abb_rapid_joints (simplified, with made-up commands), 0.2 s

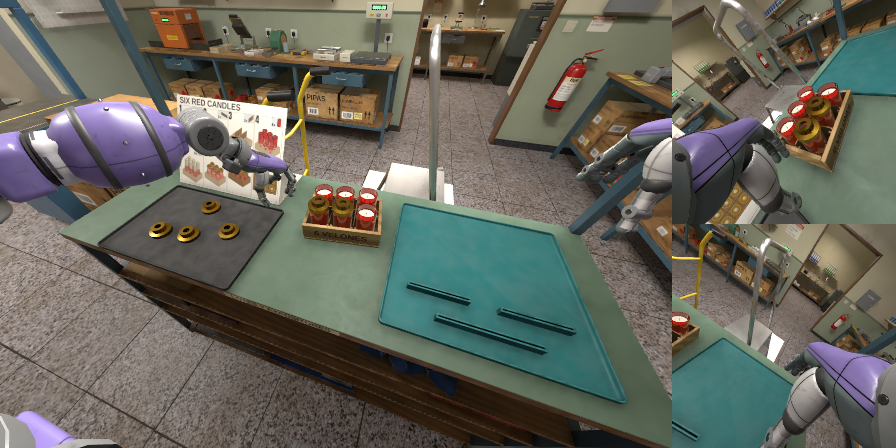R joints 119 66 -79 115 -106 82 -130, 497 -253 307, 0 0 -100, 100 0 0, 96, tips 15 -12 123, 21 106 124, 4 106 125, -13 107 122. L joints 102 73 -89 99 87 -47 0, 522 315 141, 0 -1 -100, -89 45 0, 51, tips 15 -13 124, 24 -79 125, 7 -80 125, -10 -40 66. Torso joints 477. Base. Camera 139 26 508, 66 23 -72, 32 -95 0
T_ROB_R: MoveAbsJ [119.4,65.9,-78.8,115.5,-106.4,82.0,-130.3], v10, fine, tool0;
T_ROB_R: g_MoveTo 96.0;
T_ROB_R: Set_thumb [15.0,-12.1,123.1];
T_ROB_R: Set_index [21.1,105.7,124.2];
T_ROB_R: Set_middle [4.0,106.3,125.3];
T_ROB_R: Set_ring [-12.5,106.7,121.6];
T_ROB_L: MoveAbsJ [102.1,72.5,-89.2,99.5,86.8,-46.5,0.3], v10, fine, tool0;
T_ROB_L: g_MoveTo 51.0;
T_ROB_L: Set_thumb [15.0,-13.3,124.4];
T_ROB_L: Set_index [24.2,-79.2,125.1];
T_ROB_L: Set_middle [6.8,-79.5,124.9];
T_ROB_L: Set_ring [-9.7,-40.2,65.8];
Set_torso [477.0];
Set_base [0.0,0.0,0.0];

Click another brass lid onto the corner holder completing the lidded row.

T_ROB_R: MoveAbsJ [119.4,65.9,-78.8,115.5,-106.5,82.0,-130.2], v10, fine, tool0;
T_ROB_R: Set_thumb [14.9,-12.0,123.1];
T_ROB_L: MoveAbsJ [98.4,77.2,-88.7,96.3,93.7,-43.8,-11.7], v300, fine, tool0;
T_ROB_L: g_MoveTo 51.2;
T_ROB_L: Set_thumb [15.1,-12.7,124.4];
T_ROB_L: Set_index [24.1,-79.4,125.1];
T_ROB_L: Set_middle [6.8,-79.3,124.8];
T_ROB_L: Set_ring [-9.7,-40.2,65.1];
